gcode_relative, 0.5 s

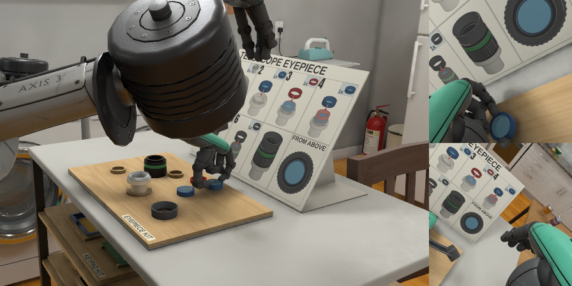R 517 -147 313, 0 0 -100, 100 0 0, 96, tips 15 -12 123, 21 106 124, 4 106 125, -13 107 122, -28 104 102. L 622 9 19, -1 1 -100, -98 -18 1, 18, tips 17 -23 107, 17 -69 108, 6 -44 69, -10 -40 61, -21 -40 55. Camera 44 -739 398, 59 76 -29, 80 -60 3

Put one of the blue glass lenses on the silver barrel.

T2 G91 G1 X-68.8 Y39.1 Z35.6 A-0.3 B0.0 C-13.0 S3.7
T2 M100 (middle) 0.0 -0.1 -4.2
T2 M100 (ring) 0.1 -0.5 -3.0
T2 M100 (little) -0.5 -1.0 -2.4
